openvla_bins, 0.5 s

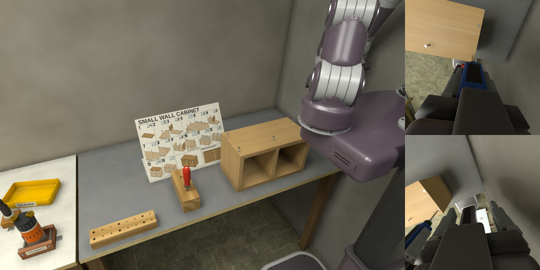R 637 -206 1121, 2 82 57, 99 -11 13, 80. L 465 -129 1051, 2 83 55, 93 -22 30, 46. Base. Camera 1659, -2 -82 -57

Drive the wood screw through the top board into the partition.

128 128 128 128 128 128 218 94 98 93 128 128 128 99 128 128 128
